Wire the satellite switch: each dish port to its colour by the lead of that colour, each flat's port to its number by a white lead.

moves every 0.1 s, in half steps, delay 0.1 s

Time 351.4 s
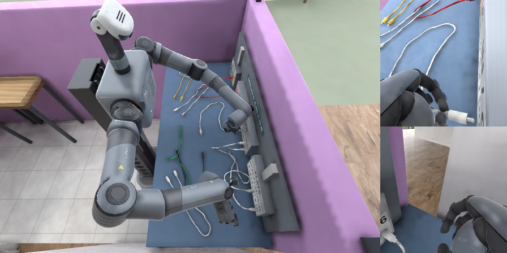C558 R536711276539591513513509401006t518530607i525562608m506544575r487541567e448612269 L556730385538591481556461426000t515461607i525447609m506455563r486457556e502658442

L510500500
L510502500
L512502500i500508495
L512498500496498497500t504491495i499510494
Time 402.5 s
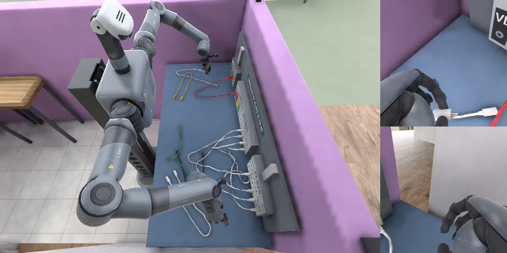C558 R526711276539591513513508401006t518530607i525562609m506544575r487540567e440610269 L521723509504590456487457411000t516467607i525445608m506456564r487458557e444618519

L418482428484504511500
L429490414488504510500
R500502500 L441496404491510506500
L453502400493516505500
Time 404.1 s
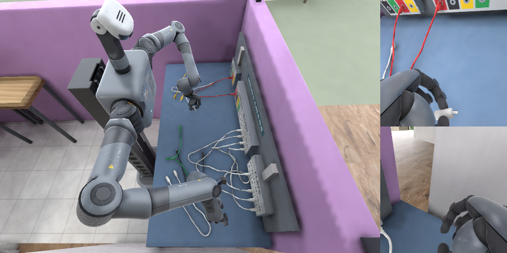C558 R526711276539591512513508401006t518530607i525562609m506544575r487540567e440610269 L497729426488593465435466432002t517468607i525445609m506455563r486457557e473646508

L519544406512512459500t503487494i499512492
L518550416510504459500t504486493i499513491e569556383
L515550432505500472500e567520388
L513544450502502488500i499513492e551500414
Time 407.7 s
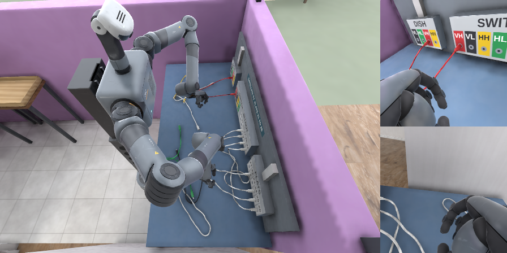C558 R517715315541591493466508406006t518530607i525562609m506544575r487540567e480616282 L512721436526594477446494416003t518469606i525441607m506456574r487460566e488629499

R478516610500536500500 L522480600498474498500
R478516610502536500500e565548579 L522480600498474498500
R478516608502536500500e554546581 L522482600498474498500t500501500
R478518608502536500500 L522482600498474498500
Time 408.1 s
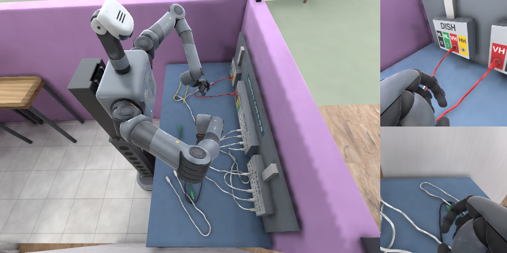C558 R512718338537591481442507419006t518530607i525562609m506544575r487540567e498626299 L518717458532593481464493407006t517469608i525438609m506456574r487460566e471620510

R480518608500536500500 L522482602498472498500
R480520608500536500500 L523482598498474498500
R480520608502536498500e522532588 L518486581498480498500
R480520606502536498500e516524588 L512492555498486498500
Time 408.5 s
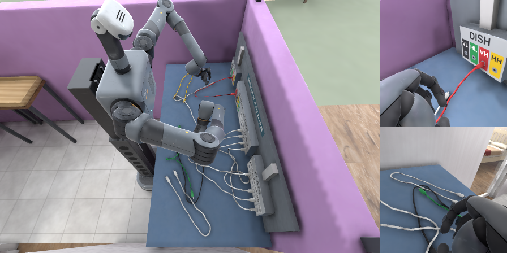C558 R507721361530591471422507438006t518530607i525562609m506544575r487540567e506638317 L523712480537592486483492402006t517470607i525438609m506456575r487460566e457615516

R480520606502538498500e507534583 L507496530
R481522604502538500500
R481524602502536500500 L502500500
R481528602502536500500
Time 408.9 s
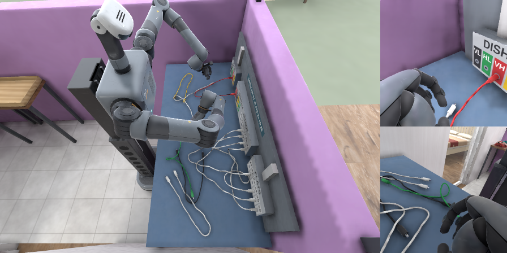C558 R502725384521591464407507463006t518530607i525562609m506544575r487540567e508646336 L524711488539591487489491401006t517470607i525438609m506456575r487460566e452613517

R483532603502538498500
R484536599500538498500
R488536575500526498500
R491534547502512498500
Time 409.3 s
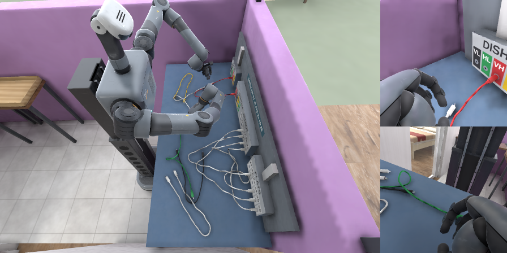C558 R497731406510591459401506490006t518530607i525562609m506544575r487540567e503655354 L525711488539591488489491401006t517470607i525438609m506456575r487460566e452613517

R498524520
R501512504502502498500
hold
hold
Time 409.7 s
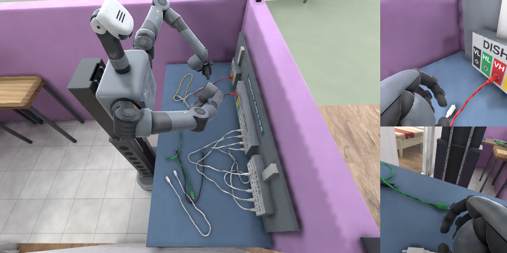C558 R496735413508591459400507496006t518530607i525562609m506544575r487540567e500658360 L525711488539591488489491401006t517470607i525438609m506456575r487460566e452613517

hold
hold
R506518487
R511534476
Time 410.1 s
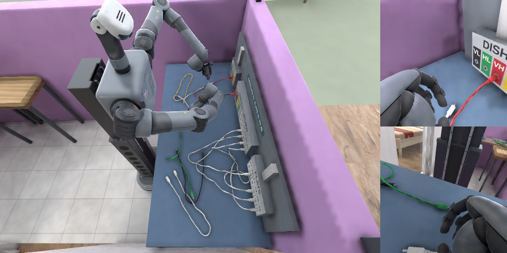C558 R496735413508591459400507497006t518530607i525562609m506544575r487540567e500658359 L525711488539591487489491401006t517470607i525438609m506456575r487460566e452613517

R511546476
R507548485
R503538492
R500524498
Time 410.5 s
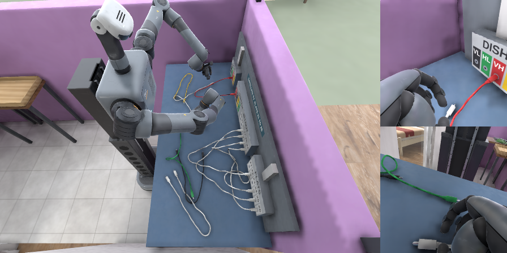C558 R498744408508591459400507497006t518530607i525562609m506544575r487540567e499662359 L525711487539591488489491401006t517470607i525438609m506456575r487460566e452613517

R500514500
hold
Rt499500501
hold
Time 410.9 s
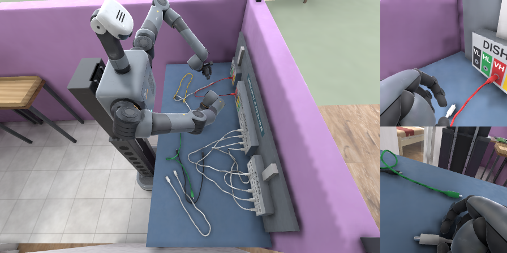C558 R498746408508591459400507497006t518530607i525562609m506544575r487540567e498663359 L525711488539591488489491401006t517470607i525438609m506456575r487460566e452613517

R500504500t499503501i500498500
Rt499504501i500495500
hold
Ri500495500
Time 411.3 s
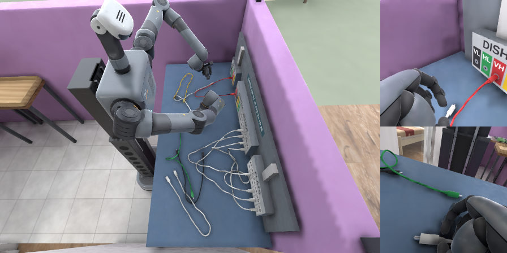C558 R498746408508591459400507497003t518532607i525560609m506544575r487540567e498663359 L525711488539591488489491401006t517470607i525438609m506456575r487460566e452613517

Rt499502500i500495500
Ri500495500
Rt499498501i500499500
Rt500504499i500495497m500500499r500500499
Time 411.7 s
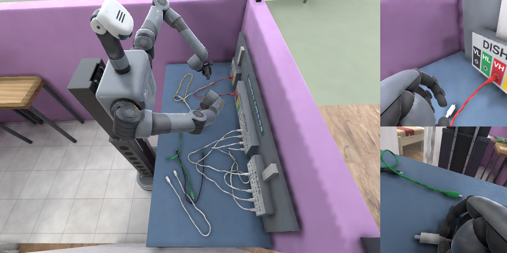C558 R498746408508591459400507497000t518534607i525554609m506544575r487540567e498663359 L525711488539591488489491401006t517470607i525438609m506456575r487460566e452613517

Rt500511496i499490494m500500497r500500497
Rt501515493i499486491
R498500500m500500497r500500497
R498484500t502514494m500500497r500500497
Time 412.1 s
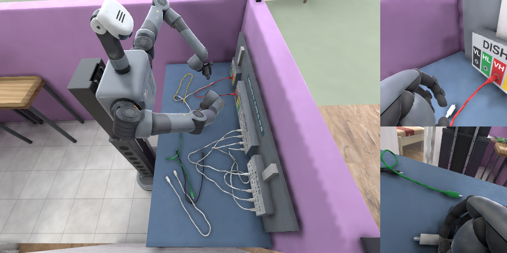C558 R498746408508591459400507497000t518536606i524552608m506544572r487540565e498663359 L525711488539591488489491401006t517470607i525438609m506456575r487460566e452613517

R503462494500498500500t502512495i499489493m500500497r500500497
R511442474500494500500t502508497i499493496m500500497r500500497
R520432449498490498500t502506498i499494497m500500497r500500497
R528440428496484497500t503507497m500500497
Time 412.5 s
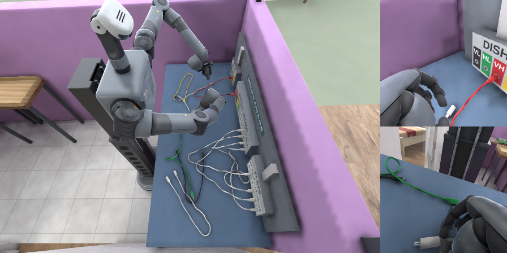C558 R499739406509591460400507494000t516536607i524552608m506544569r487540561e501659355 L525711488539591487489491401006t517470607i525438609m506456575r487460566e452613517

R534452415495478495500t503509496i499491495m500500497r500501498
R535466409491474492500t503511495i499490494m500500497r500501498
R535472409489472492500t503512494i499489493m500501498
R538478407487472492500t504514493i499487491r500501499
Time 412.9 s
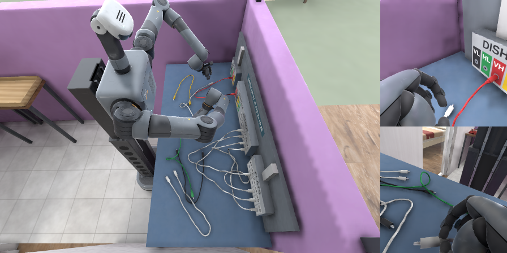C558 R506728389519589459403511479000t516536607i524552609m506544565r487541558e507648340 L525711487539591487489491401006t517470607i525438609m506456575r487460566e452613517

R538482405488474490500t504515493i499486491
R540486406492474490500r500502499
R540488404494474491500t504515492
R541490402497472493500t504516492i499486490
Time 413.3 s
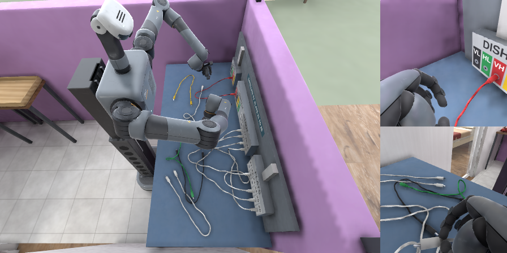C558 R515723369534584459410516459000t515537607i524551609m506545564r487542557e508638329 L525711488539591487489491401006t517470607i525438609m506456575r487460566e452613517

R540492404500472498500t504514493i499487491
R542496406504474501500t504513494i499488492
R544498404508472503500t503508496i499492495m500500499
R545500402509472508500t503507497i499493496
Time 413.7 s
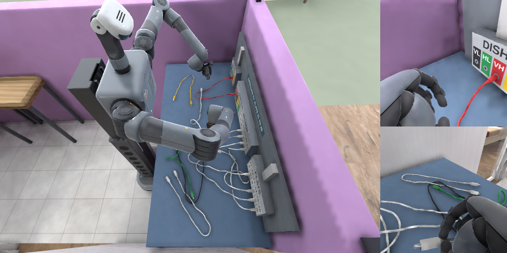C558 R525721348544583467421519441000t515537607i524551609m506545564r486543556e505629313 L525711488539591487489491401006t517470607i525438609m506456575r487460566e452613517

R545502402508472510500
R546504405508472510500
R547508409508472510500t504509496
R551516410506470509500t503508497
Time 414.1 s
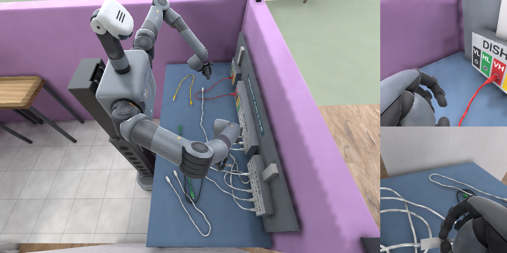C558 R534722328544588483434519427000t515536608i524551609m506545563r486543556e497623298 L525711487539591487489491401006t517470607i525438609m506456575r487460566e452613517

R552522416503472505500t504509496i500491495
R546526439502482502500t504511495i499490494m500500501
R535528466t504513494i499489492
R521518488500498500500t504514493i499487491
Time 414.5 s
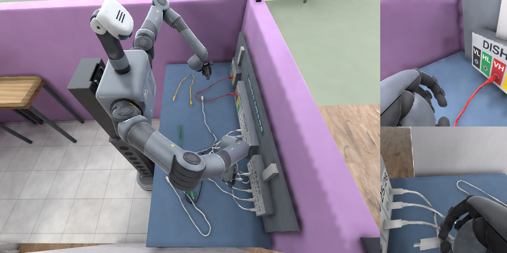C558 R545726312542591494448519417000t515536608i524551609m506545563r486543556e491622291 L525711487539591488489491401006t517470607i525438609m506456575r487460566e452613517

Ri499488492
Rt503508496i499492495m500500499
R498502500 L498502500
hold
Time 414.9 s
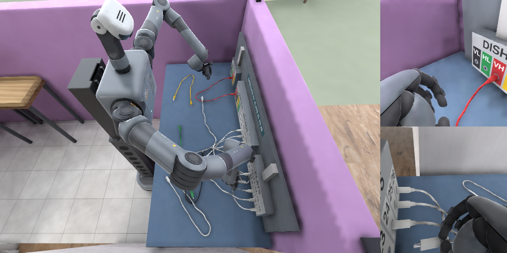C558 R548728310542591494448519416000t515537608i524551609m506545563r486543556e492624292 L525711488539591487489491401006t517470607i525438609m506456575r487460566e452613517

R504502499
R524502500501500504500
R540502501501498506500
R533510500501498504500
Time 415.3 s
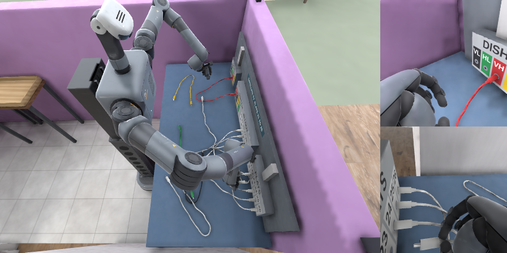C558 R550728310541591495448518416000t515536608i524551609m506545563r486543556e493625292 L525711487539591488489491401006t517470607i525438609m506456575r487460566e452613517

R514518501t504510495m500500501
R504514499t504511494i499490493
R500508498t503508496i499493495
hold
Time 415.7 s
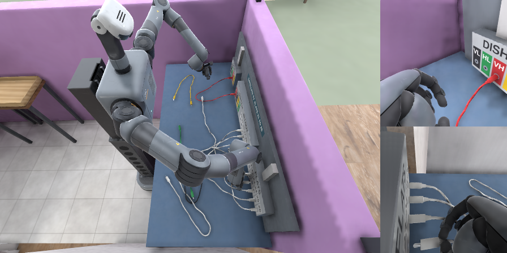C558 R555730310539592495449518416000t515537608i524551609m506545563r486543556e495627295 L525711488539591488489491401006t517470607i525438609m506456575r487460566e452613517

hold
hold
R502502500
R504502501
R508502501
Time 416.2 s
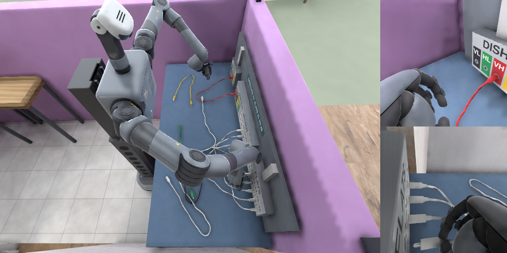C558 R555731310539592495449518416000t515536608i524551609m506545564r486543556e495627295 L525711488539591488489491401006t517470607i525438609m506456575r487460566e452613517

R510502500
R510502500
R510502500
R510498502499500496500
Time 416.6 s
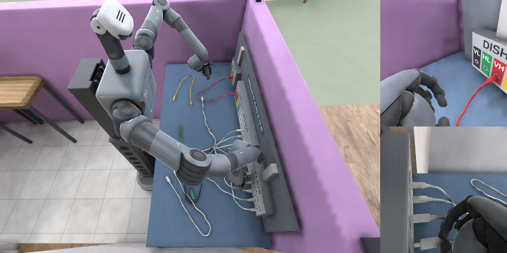C558 R557731310539592495449518416000t515536608i524551609m506545564r486543556e496628296 L525711488539591488489491401006t517470607i525438609m506456575r487460566e452613517

R510494502499500492500t504509496i500491495
R508496501499500494500t504510495i499490494
Rt504512495i499488493
Rt505513493i499487491
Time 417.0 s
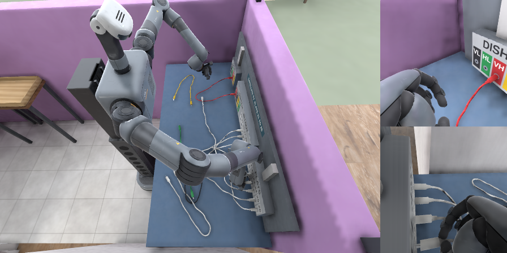C558 R557730310542591495449519416000t515537608i524552609m506545564r486543556e496628296 L524711487539591488489491401006t517470607i525438609m506456575r487460566e452613517

Rt505515492i499486490
Rt505516491i499484489
R508500501
R510500502
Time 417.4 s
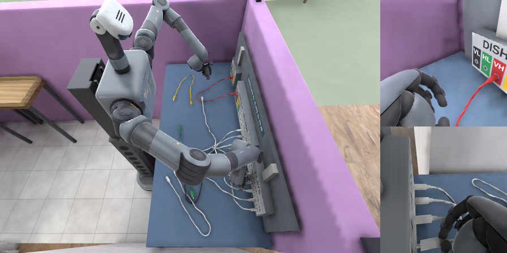C558 R557730310542591494449519416000t514537608i524552609m506545564r486543556e496628296 L524711487539591488489491401006t517470607i525438609m506456575r487460566e452613517

R513500505
R517500507
R519500508
R521500508
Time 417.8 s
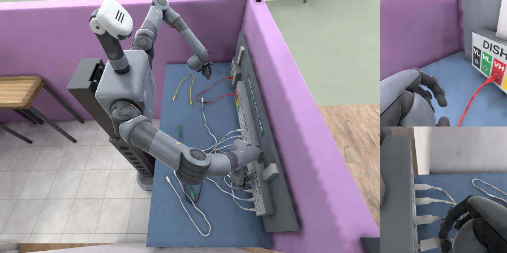C558 R558730310542591494448518416000t514538608i524552610m506545564r486543556e496628297 L524711487539591488489491401006t517470607i525438609m506456575r487460566e452613517

R521500508
R521500508
R523500510
R524500513
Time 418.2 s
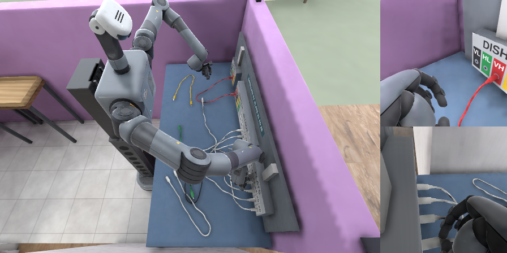C558 R559730310542591494448518417000t514538608i524552610m506545564r486543556e497629297 L524710487539591488489491401006t517470607i525438609m506456575r487460566e453613517

R522500512 L506506503500498500500
R515500509
R503502505
R497502504e498488498
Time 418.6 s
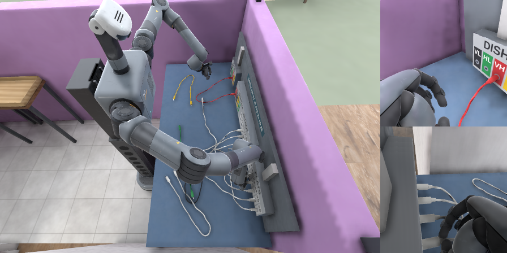C558 R559730310542591494448518417000t514539608i524553610m506545564r486543556e497629297 L524710487539591488489492401006t517470607i525438609m506456575r487460566e453613517

R491504502 L502504500
R492502501
hold
R492502501 L500502498500502500500
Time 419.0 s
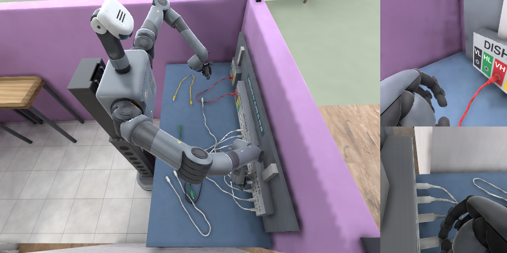C558 R559730311543590495449519416000t515538608i524552610m506545564r486543556e496627297 L525711488539591488490491401006t517470607i525438609m506456575r487460566e453613517

R492502501500500500500
hold
L498502498500498500500
R494502499t504511494i499491492m500499502r500499502 L494504489500484500500
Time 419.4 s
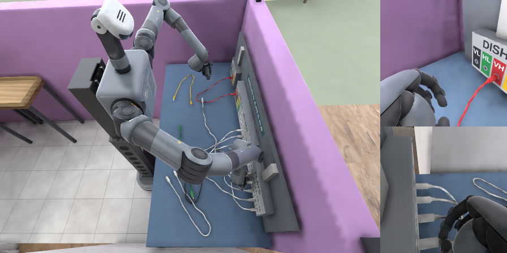C558 R559730310543590495449519416000t515538608i524551610m506545564r486543556e496627297 L525711487539591488489491401006t517470607i525438609m506456575r487460566e453613517

R496502499t503501498i500502497m500500506r500497506 L488510477500468500500
R498500502t503494500i501510499m500499510r500499506 L484518466502450500500
R496494501t503493500i501511500m500499508r500498507 L483522462502438500500
R486478499t502493500i501509501m500500505r500499505 L483522458502434500500e589534460
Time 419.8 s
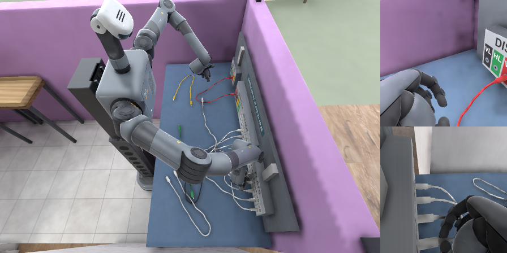C558 R558730310542590495449519416000t516536608i525555608m506544570r487541561e496627297 L523713483541591497511492401006t517470607i525438609m506456575r487460566e463617514

R472464497500498500500t500497500i500503500 L481524458502432500500
R453456481498488502500 L482524456502432500500
R436456462496478501500i500499500 L480524456500432500500
R429464444496470501500 L482524456500432500500
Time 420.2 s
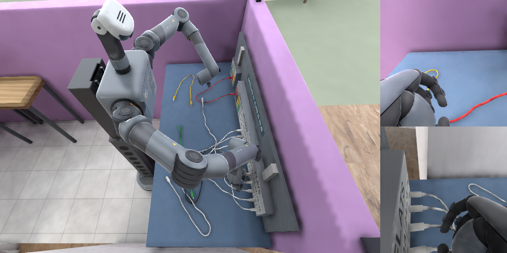C558 R552722308542590495452518414007t517530608i525563609m506544575r487540566e491621291 L519718475537591518558493419006t517470607i525438609m506456575r487460566e480626505

R434472431493464503500 L484526456500432500500
R439478424493460503500t500501500 L486528455500432500500
R444480420493458503500 L486528457500432500500
R446482419492456501500 L485528459500434500500
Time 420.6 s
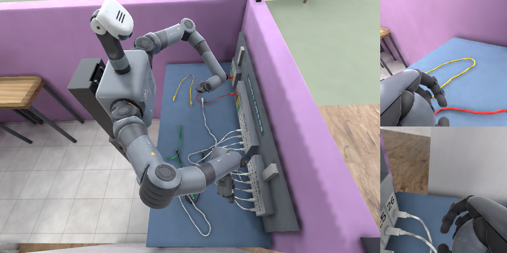C558 R538715295542591503476514404006t517530608i525562609m506544575r487540566e472612277 L515723466523591534590493458006t517470607i525438609m506456575r487460566e488636498

R448484421492456499500 L485530459500434500500
R456490433494464499500 L487534461500432500500
R469494449496474501500 L489536463500436500500
R485498473496486501500 L493538472500452500500
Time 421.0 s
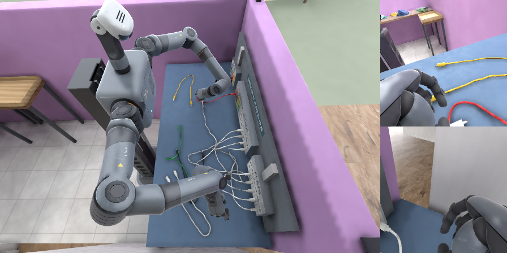C558 R528711279540591511507510401006t517531608i525562609m506544575r487540566e445610269 L511729457503591541600493507006t517470607i525438609m506456575r487460566e489645494

R498500491498496500500 L495536483498470500500
L498522491498486500500
L498508498
hold
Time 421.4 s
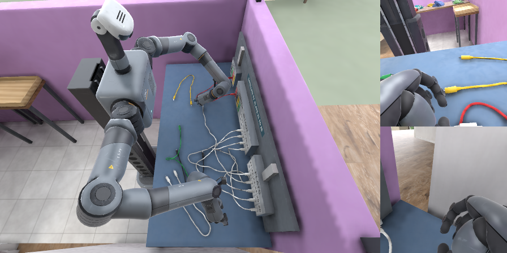C558 R526711276539591513513508401006t517531608i525562609m506544575r487540566e439610269 L509735452492591541594494532006t517470607i525438609m506456575r487460566e489651493

hold
hold
L506516513500502498500
L512530523500504498500
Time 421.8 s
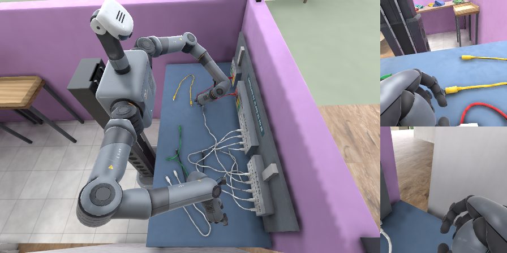C558 R526711276539591513513508401006t517531608i525562609m506544575r487540566e440610269 L509735452492591541594494532006t517470607i525438609m506456575r487460566e489651493

L510540522
L506542513500502500500
L501536506
L500522502
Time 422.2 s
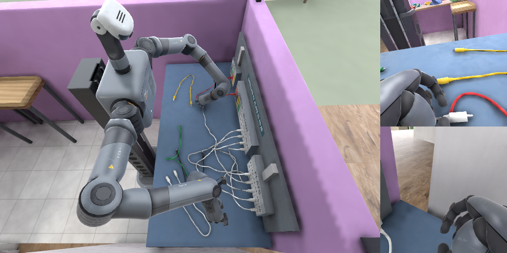C558 R526711276539591513513508401006t517531608i525562609m506544575r487540566e440610269 L511742456493591541595493531006t517470607i525438609m506456575r487460566e489654492

L500510500
L498506500
Lt499500501
hold
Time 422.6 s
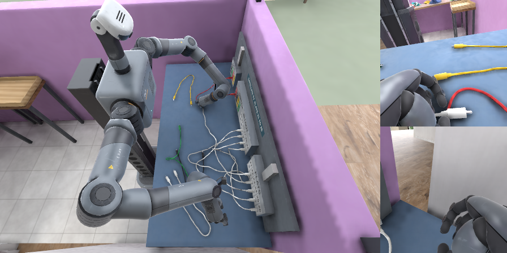C558 R526711276539591513513508401006t517531608i525562609m506544575r487540566e440610269 L511745456494591541595493531006t518470607i525438609m506456575r487460566e489655491

Lt499497501i500503500
Lt499495501i499505500
Lt499501500i499505500
Lt499501500i499505500
Li500505500
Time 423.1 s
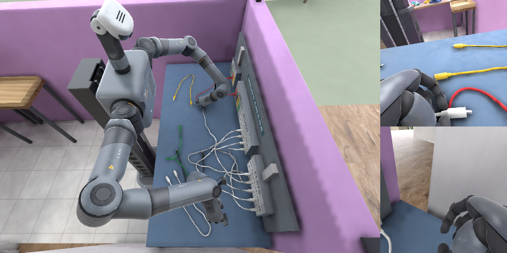C558 R526711276539591513513508401006t517531608i525562609m506544575r487540566e440610269 L512745456494591541595492531003t518469608i525442609m506456575r487460566e489655491

Li499505500
Li499505500
Lt499499500i500501499
Lt500492498i500506496m500500499r500500499
